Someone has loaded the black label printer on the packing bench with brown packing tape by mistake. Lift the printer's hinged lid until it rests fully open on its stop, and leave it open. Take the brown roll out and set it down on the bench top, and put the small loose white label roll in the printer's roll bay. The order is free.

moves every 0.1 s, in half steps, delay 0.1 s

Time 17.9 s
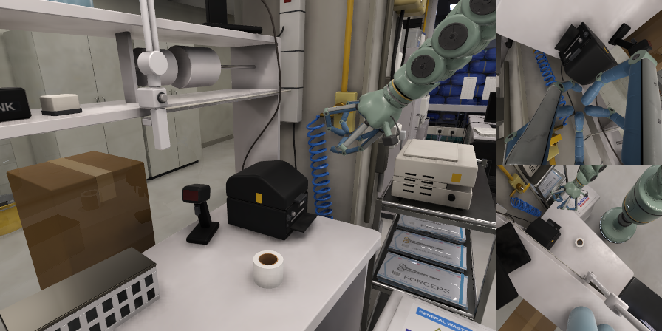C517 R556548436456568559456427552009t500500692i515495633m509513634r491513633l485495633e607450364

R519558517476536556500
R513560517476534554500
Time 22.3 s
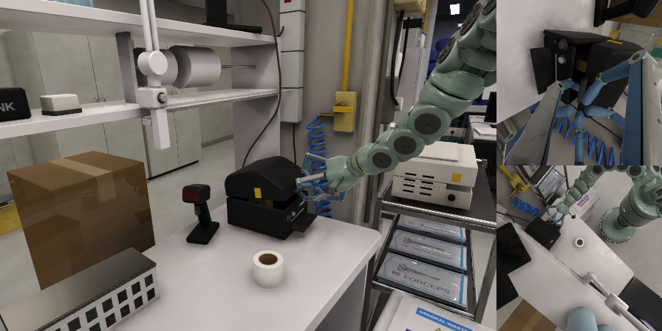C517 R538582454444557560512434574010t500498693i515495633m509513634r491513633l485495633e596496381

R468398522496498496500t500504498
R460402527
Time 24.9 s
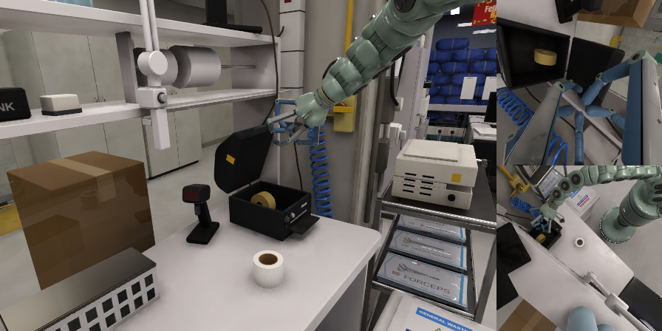C517 R522550464446565554504438578009t500501691i515495633m509513633r491513633l485495633e572470378

R546564479496490496500
R531542488496494498500
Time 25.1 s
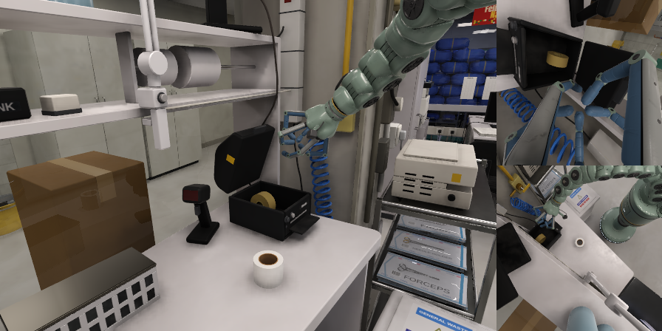C517 R528558461445566551500439579009t500500691i515495633m509513633r491513633l485495633e577473380

R515522491
R504508496498498500500
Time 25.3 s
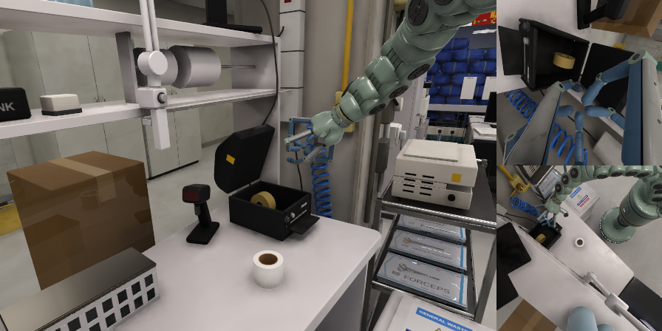C517 R531562460444567549498440580009t500500691i515495633m509513633r491513633l485495633e580475381

hold
hold
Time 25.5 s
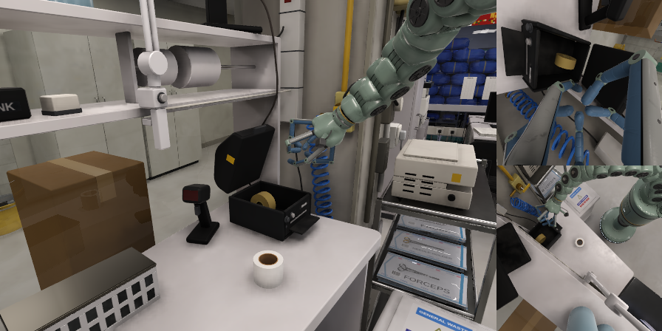C517 R531562460444567549498440580009t500500691i515495633m509513633r491513633l485495633e581476382

Rt500495502i501500505m501501505r499501505l499500505
Rt500471508i512496530m508510530r492511530l488496530
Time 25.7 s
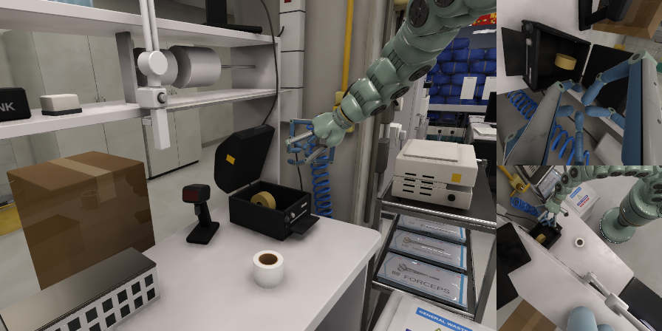C517 R531562460444567549498440580009t500500691i515495634m509513633r491513633l485495634e581476382

Rt500439508i542486553m526536553r474536553l458486553
Rt500421501i562480549m538553549r462553549l438480549
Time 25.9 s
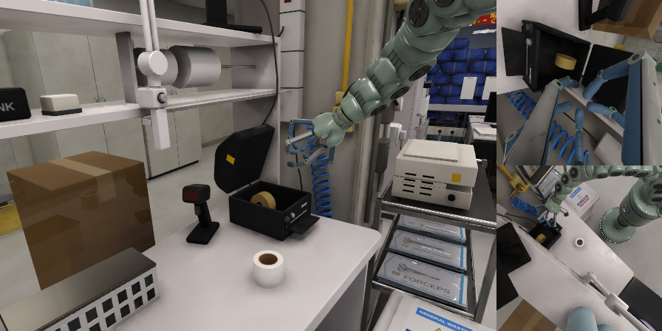C517 R531562460444567549498440580032t500481697i522493655m514519654r486519654l478493655e581476382

Rt500432492i558481525m536549525r464549525l442481525
Rm520527506r480527506
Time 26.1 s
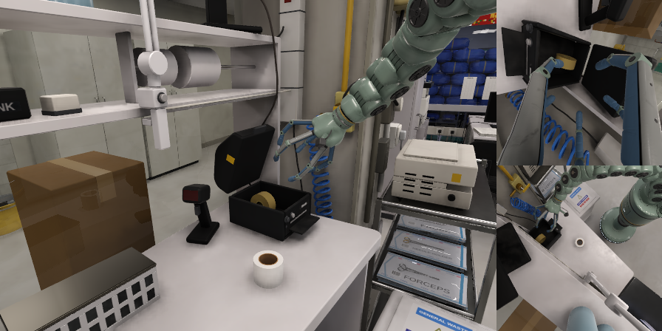C517 R531562460444567549498440580134t500425699i569478691m543559691r458558691l431478691e581476382

Ri518494499m511515499r489515499l482494499
Rt500496498
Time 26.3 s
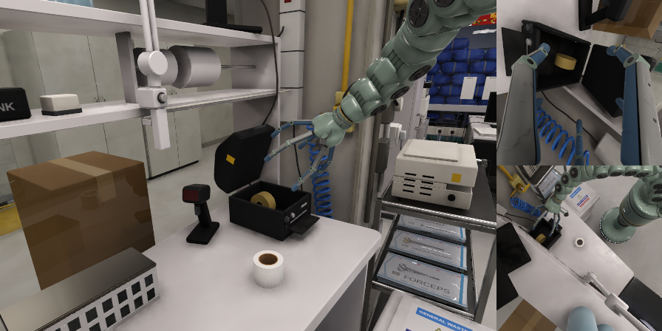C517 R531562460444567549498440580177t500402692i588471692m555575692r445575692l412471692e581476382

hold
hold
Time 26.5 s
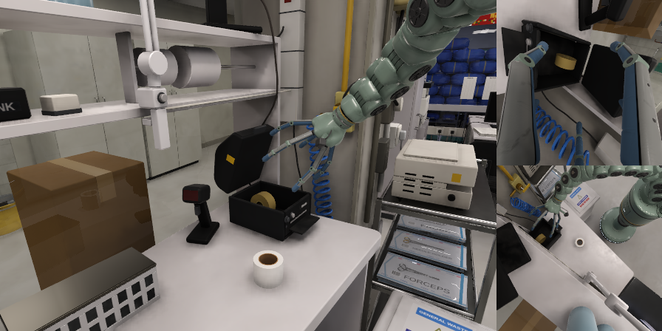C517 R531562460444567549498440580182t500400691i595469691m559581692r442580692l405469691e581476382

hold
hold
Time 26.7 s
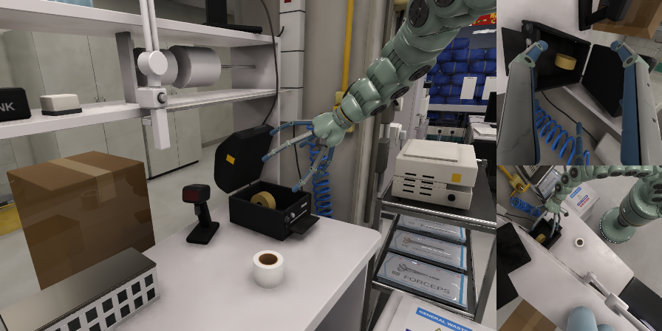C517 R531562460444567549498440580182t500399691i596469691m559581691r441581691l404469691e581476382

R490514505500500498500t500509500i494502500m497495500r503495500l506502500
R479528510498498496500t500513500i489504500m493491500r507491500l511504500
